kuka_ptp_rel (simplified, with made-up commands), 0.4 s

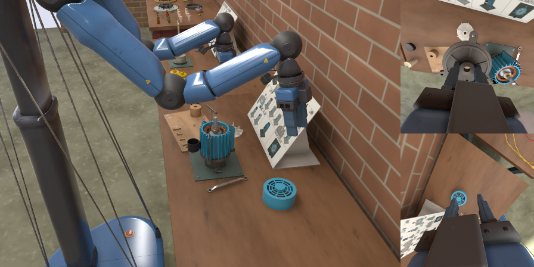R joints 8 36 83 -10 -107 36, 653 -334 365, 17 -19 -97, -74 -67 1, 46. L joints -3 21 92 0 -113 2, 555 195 278, 0 0 -100, 0 -100 0, 37. Torso joints 829. Base. Camera 284 -1138 906, 11 83 -55, 99 -14 -2

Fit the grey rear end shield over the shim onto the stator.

L: PTP_REL {A1 -11.41, A2 -2.61, A3 3.32, A4 -0.04, A5 -0.72, A6 11.39}
L: GRIP(25.3)
